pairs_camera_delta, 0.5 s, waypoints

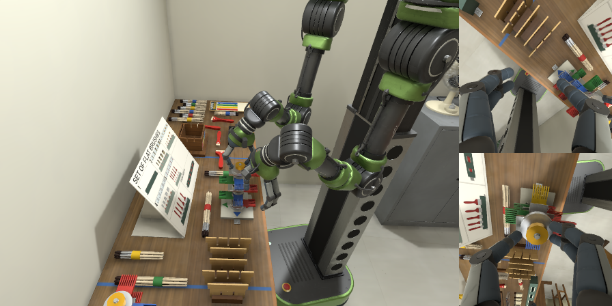R 36 41 940, -4 81 58, 97 -10 20, 44, tips 0 -31 146, 12 30 146, -12 30 147. L 79 124 766, -13 81 57, -61 -52 60, 69, tips 0 43 145, 12 -42 147, -12 -42 147. Base. Camera 808, 4 -81 -59

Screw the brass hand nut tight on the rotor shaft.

R: position x=+4 y=-25 z=-17 rotation rx=+0.1 ry=-0.4 rz=-0.2 grip=+9 thumb thumb_x=+0 thumb_y=-7 thumb_z=+0 index index_x=+0 index_y=+7 index_z=+1 middle middle_x=+0 middle_y=+7 middle_z=+0 | L: position x=+0 y=+0 z=+0 grip=+1 thumb thumb_x=+0 thumb_y=+0 thumb_z=+0 index index_x=+0 index_y=+0 index_z=+0 middle middle_x=+0 middle_y=-1 middle_z=+0 | base forward=+0 left=+0 turn_left=+0.0
